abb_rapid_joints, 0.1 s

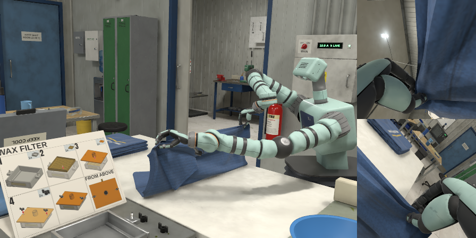R joints 130 37 -90 116 -146 139 -90, 442 -44 1016, 12 -11 -99, 72 -67 17, 1, tips 12 35 103, 15 49 105, 3 48 104. L joints 75 43 -21 38 75 -10 -54, 848 395 1021, 82 29 -49, -57 44 -69, 1, tips 13 -36 102, 13 -51 105, 3 -49 105. Torso joints 175. Base. Camera 775 1709 1386, 0 -98 -19, -100 -1 3
T_ROB_R: MoveAbsJ [130.3,36.5,-90.0,115.6,-145.5,138.9,-90.3], vmax, fine, tool0;
T_ROB_R: g_MoveTo 1.0;
T_ROB_R: Set_thumb [12.0,35.2,102.6];
T_ROB_R: Set_index [14.8,49.3,105.0];
T_ROB_R: Set_middle [3.4,48.4,104.4];
T_ROB_L: MoveAbsJ [74.7,42.9,-21.2,38.3,75.3,-10.0,-54.4], vmax, fine, tool0;
T_ROB_L: g_MoveTo 1.3;
T_ROB_L: Set_thumb [13.2,-36.2,102.4];
T_ROB_L: Set_index [13.4,-51.5,105.2];
T_ROB_L: Set_middle [3.2,-48.8,104.7];
Set_torso [174.5];
Set_base [0.0,0.0,0.0];

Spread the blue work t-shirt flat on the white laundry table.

T_ROB_R: MoveAbsJ [129.6,35.1,-89.7,116.1,-145.6,139.2,-88.4], vmax, fine, tool0;
T_ROB_R: g_MoveTo 0.0;
T_ROB_R: Set_thumb [15.9,57.2,91.5];
T_ROB_R: Set_index [16.5,32.0,97.7];
T_ROB_R: Set_middle [3.9,40.5,100.4];
T_ROB_L: MoveAbsJ [72.7,43.8,-20.1,40.8,71.2,-12.3,-49.7], vmax, fine, tool0;
T_ROB_L: g_MoveTo 0.0;
T_ROB_L: Set_thumb [16.2,-57.4,91.5];
T_ROB_L: Set_index [16.3,-32.1,97.1];
T_ROB_L: Set_middle [3.8,-40.9,100.6];
